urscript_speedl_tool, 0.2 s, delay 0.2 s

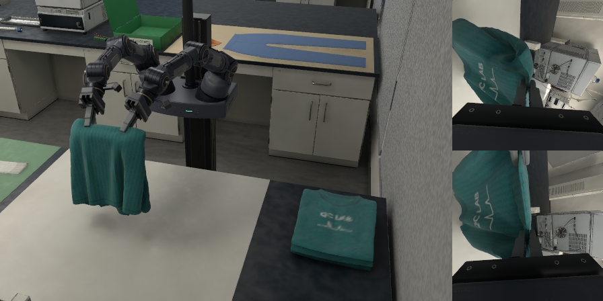R -467 751 1362, -1 51 -86, -13 -85 -51, 7. L -337 751 1327, -42 52 -75, -14 -85 -51, 5. Base. Camera 1128, 0 53 85, 100 0 0

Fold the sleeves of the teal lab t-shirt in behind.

speedl(in_tool([0.002, 0.000, -0.002, 0.00, 0.00, 0.00]), a=5) # right
rq_move(242) # right
speedl(in_tool([0.001, 0.000, -0.003, 0.00, 0.00, 0.00]), a=5) # left
rq_move(255) # left
set_base([0.000, 0.000, 0.00])
